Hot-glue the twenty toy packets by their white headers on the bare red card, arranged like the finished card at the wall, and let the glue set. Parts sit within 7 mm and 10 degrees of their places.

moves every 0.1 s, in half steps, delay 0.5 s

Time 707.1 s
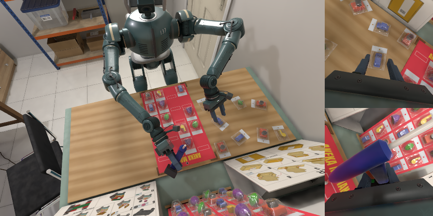C559 R512679284555529422491409460038e432656384 L567693349537581454422500437050e583627436

hold
hold
hold
hold
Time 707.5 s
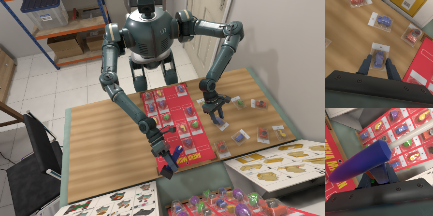C559 R508679283555529422491409460037e429655383 L567699349537581454422500437041e584630435

R500488502500500500508 L500500500500500500497
R500476502
R500458500500500500508e499468502 L500500502500500500497
R500448502e500462500
R500454502500500500508e500472500 L500500500500500500497
R500474502e499482502
R500488500500500500508e500494500
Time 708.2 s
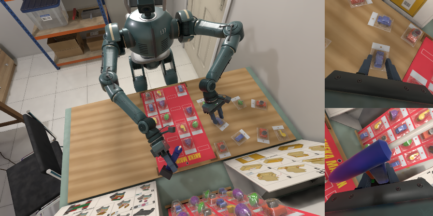C559 R508679283555529421491409460040e429655383 L567699349537581454422500437038e584630435

Re500498500
L500500500500500500497
R498500499 L500498500
R494500499 L500490500
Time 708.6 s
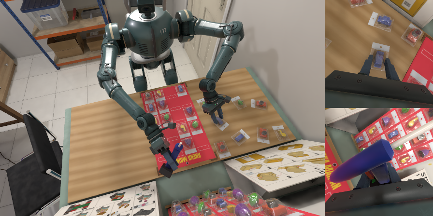C559 R508669283554529421491409460043e428649383 L567699349537581454422500437034e584630435

R487500497 L500478500
R468498493 L500458500e496476507
R450498487 L498444499
R439496485 L486452493500502500500
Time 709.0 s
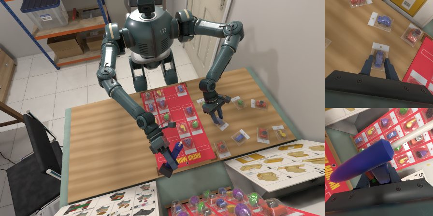C559 R508668283554529421491409460044e428648383 L567699349537581454422500437032e584630435

R442498487 L470472486500506500500
R457498490 L442488472500512500500
R476500495 L417496462500516500500
R491500498 L399500456500520500500
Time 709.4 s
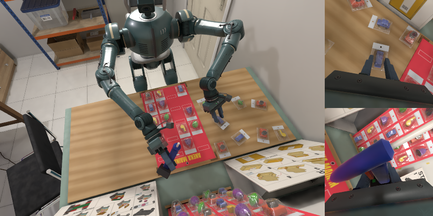C559 R505668282554529421491409460044e426648383 L567694349537581454422500437032e583628436

L390500452500524500500e433506452
L388500450500524500500e430510455
L386500452500524500500e429514459
L386500452498524500500e425518462
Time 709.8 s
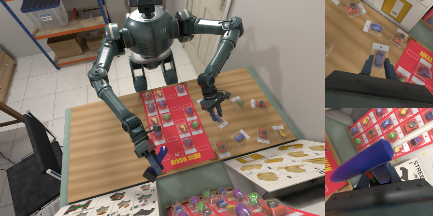C559 R493668279554529421491409460044e418648383 L561687346535581452419500441032e580625434

L389500454498524500500e422522465
L401500461498520500500
L417500470500516502500
L444498480500512502500
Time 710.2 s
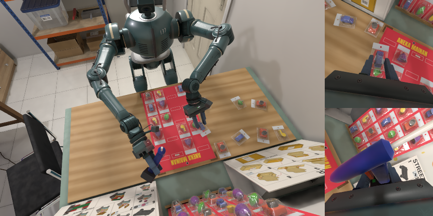C559 R491668279554529421491409460044e417648383 L538687336527581448411501455032e566627423

L471498488498508500500
L488500494
hold
hold
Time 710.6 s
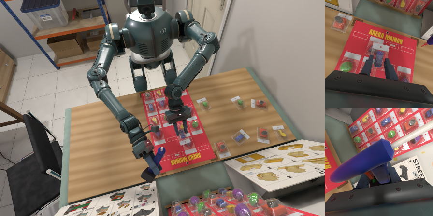C559 R491668279554529421491409460044e417648383 L514687326518581444404501471032e549631416

hold
hold
hold
L503498495
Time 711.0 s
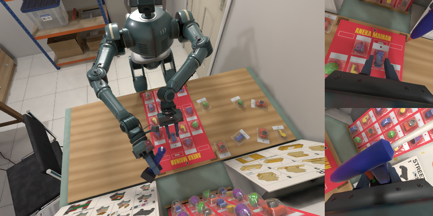C559 R492668279554529421491409460044e417648383 L506687323514581443403500477032e543634414

L505500487
L508510472
L511522460
L509534469
L506540482
L503538493
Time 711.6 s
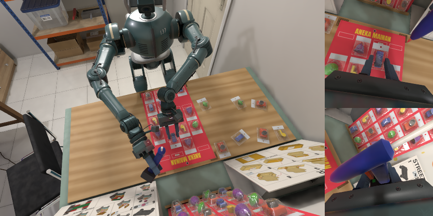C559 R492668279554529421491409460044e417648383 L506687322514581443403500477032e543634414

L500534498
L500522500
L500510500500498500500
hold
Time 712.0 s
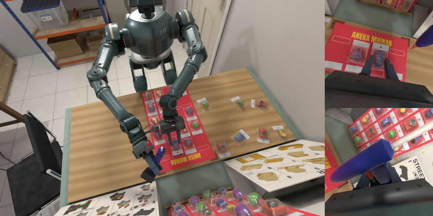C559 R491668279554529421491409459044e417648383 L508693315514581443403500477032e538641412

L500504500500500500515
hold
hold
hold
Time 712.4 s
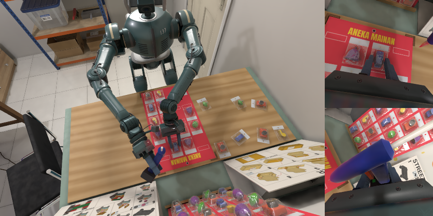C559 R492668279554529421491409460044e417648383 L508699315514581443403500477032e537645411

hold
hold
L502490500
L502478500
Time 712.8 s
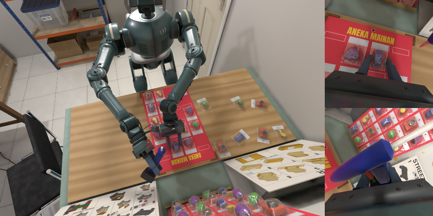C559 R491668279554529421491409460044e417648383 L508699315514581443403500476046e536645411

L500456500
L499444502500502500500
L493454506504512501500
L487474513509526502514
L481490531517548502500
L477498552523568501500
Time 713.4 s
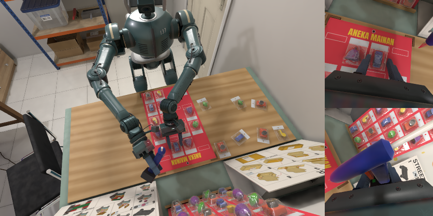C559 R492668279554529421491409460044e417648383 L509697315514581443403500476047e537644411

L488502573526584496500
L502504588529592493500
R504500501500502500500 L522504595528594487500
R509502502500504498500 L539504598525594484500
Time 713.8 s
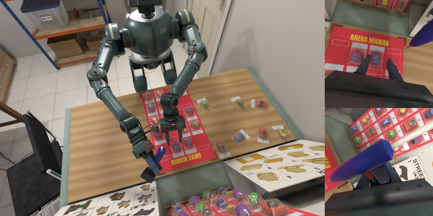C559 R491668279554529421491409460044e417648383 L507688316508583445401500486047e539640412

R516514507500508500500 L553502588517594486500
R518530508500510500500 L559502577511596487500
R513540505 L561502568506596492500
R506542501500504500500 L560500562503594495500e547500524
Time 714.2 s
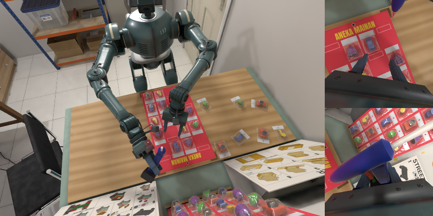C559 R492668279554529421491409460044e417648383 L505688331484592464410501543061e552640414

R500534500500502500500 L561500560500594500500
R500522502 L565500557500596500500
L572502555500596500500
R500500500 L578500554500594500500
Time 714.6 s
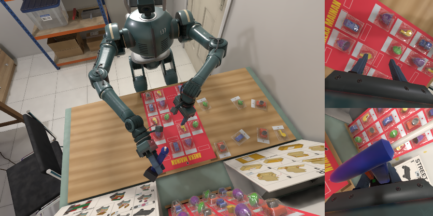C559 R494671280550529419488409460044e419650383 L515688350479597490460501591061e565641419

L581500549500590502500
L580500543500586500500
L565500530500570500500
L548498520500552500500
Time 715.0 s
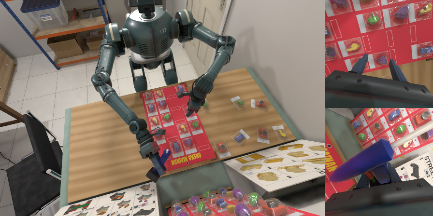C559 R495679280549529418488409460044e420655383 L529688362480598506529500596061e575642425

L525500511500528500500
L509500504500512500500
L502500501
hold
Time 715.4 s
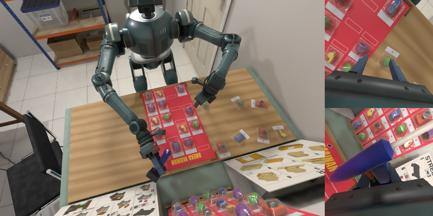C559 R495679280549529418488409460044e420655383 L546688373489598517582500557061e584644431

hold
hold
hold
L501504498
